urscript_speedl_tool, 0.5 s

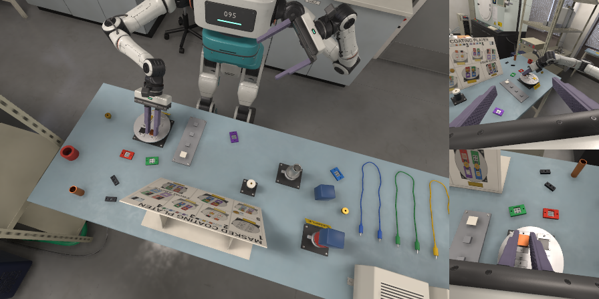R -263 839 443, -17 82 -55, -96 0 29, 24. L 176 570 589, -87 35 -34, -46 -33 83, 128. Base. Camera 910, 4 92 40, 100 -4 0

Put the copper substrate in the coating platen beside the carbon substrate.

speedl(in_tool([-0.011, -0.004, 0.013, 0.01, 0.00, -0.01]), a=5) # right
rq_move(255) # right
speedl(in_tool([0.000, 0.000, 0.000, 0.00, 0.00, 0.00]), a=5) # left
rq_move(0) # left
set_base([0.000, 0.000, 0.000])
